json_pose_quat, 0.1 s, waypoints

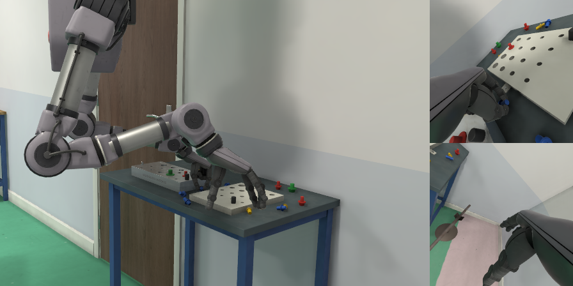R 335 -329 158, 1 -19 -98, 100 8 -1, 96, tips 15 -12 123, 26 105 124, 5 106 125, -16 106 122, -40 102 103. L 378 317 18, 4 -1 -100, -98 -17 -4, 0, tips 14 -34 124, 21 -55 125, 5 -44 72, -11 -40 64, -27 -38 57. Base. Camera 64 -1371 500, 20 96 -18, 98 -20 3
{"right": {"position": [0.335, -0.329, 0.158], "rotation": [0.067, 0.673, 0.733, -0.067], "gripper": 0.096, "thumb": [0.015, -0.012, 0.123], "index": [0.026, 0.105, 0.124], "middle": [0.005, 0.106, 0.125], "ring": [-0.016, 0.106, 0.122], "little": [-0.040, 0.102, 0.103]}, "left": {"position": [0.378, 0.317, 0.018], "rotation": [0.011, -0.765, 0.644, -0.018], "gripper": 0.000, "thumb": [0.014, -0.034, 0.124], "index": [0.021, -0.055, 0.125], "middle": [0.005, -0.044, 0.072], "ring": [-0.011, -0.040, 0.064], "little": [-0.027, -0.038, 0.057]}, "base": [0.000, 0.000, 0.000]}

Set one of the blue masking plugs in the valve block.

{"right": {"position": [0.335, -0.328, 0.157]}, "left": {"position": [0.373, 0.339, 0.077], "rotation": [-0.039, -0.757, 0.650, -0.050], "gripper": 0.001, "thumb": [0.016, -0.045, 0.121], "index": [0.020, -0.044, 0.121], "middle": [0.005, -0.044, 0.067], "ring": [-0.011, -0.040, 0.060], "little": [-0.027, -0.038, 0.055]}}
